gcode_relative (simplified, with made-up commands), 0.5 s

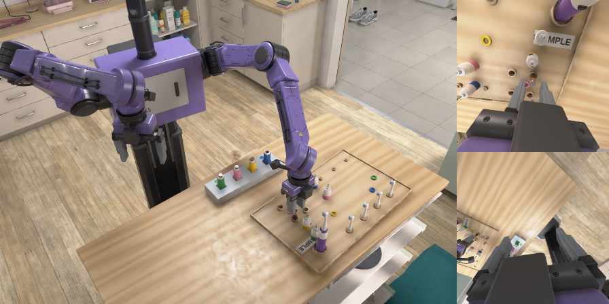R 475 -159 366, 0 0 -100, -57 -82 0, 94. L 616 244 79, 0 0 -100, 17 -99 0, 31. Base. Camera 1244 -270 1004, -69 32 -65, 46 89 -5

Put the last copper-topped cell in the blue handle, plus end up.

T2 G91 G1 X-0.6 Y-0.3 Z-15.6
